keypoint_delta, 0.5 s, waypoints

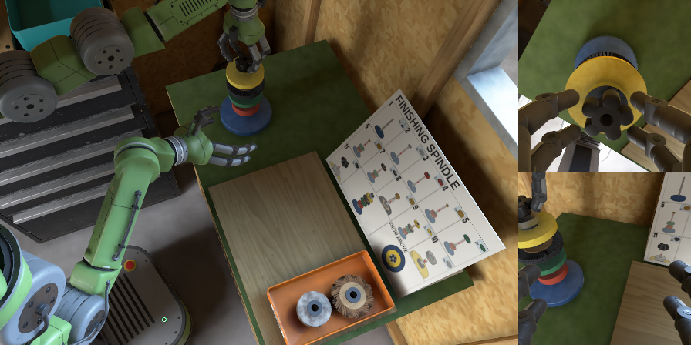R -54 834 510, 66 50 56, 65 0 -76, 116, tips 18 -66 147, 18 66 147, -18 66 147, -18 -66 147. L -23 826 727, 0 100 0, 83 0 -55, 45, tips 18 30 146, 18 -31 147, -18 -30 146, -18 30 146. Base. Camera 1073, 2 90 44, 100 -2 0

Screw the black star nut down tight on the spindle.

R500500500t500500500i500500500m500500500r500500500 L498501500497500569505500429t500500500i500500500m500500500r500500500 B500500500
